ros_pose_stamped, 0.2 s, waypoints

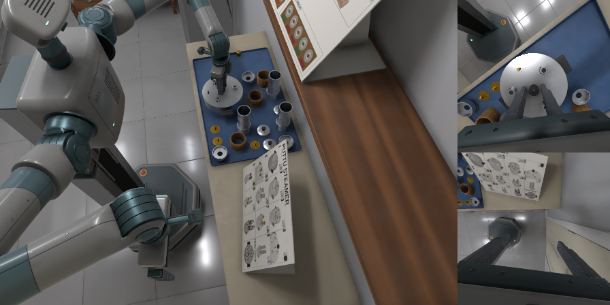R 370 -475 474, 0 0 -100, 0 -100 0, 128. L 473 289 117, 0 0 -100, 29 96 0, 38. Base. Camera 531 -618 1209, -3 47 -88, 100 -1 -4
right_pose: {position: {x: 0.3702, y: -0.4752, z: 0.4738}, orientation: {x: -1.000, y: 0.000, z: 0.001, w: 0.001}}
right_gripper: {position: 0.1280}
left_pose: {position: {x: 0.4728, y: 0.2893, z: 0.1165}, orientation: {x: -0.147, y: -0.989, z: 0.001, w: 0.001}}
left_gripper: {position: 0.0384}
base: {forward: 0.0000, left: 0.0000, turn_left: 0.000}

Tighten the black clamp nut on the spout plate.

right_pose: {position: {x: 0.3703, y: -0.4751, z: 0.4739}, orientation: {x: -1.000, y: 0.000, z: 0.001, w: 0.001}}
left_pose: {position: {x: 0.4731, y: 0.2889, z: 0.1167}, orientation: {x: 0.175, y: -0.985, z: 0.000, w: 0.001}}
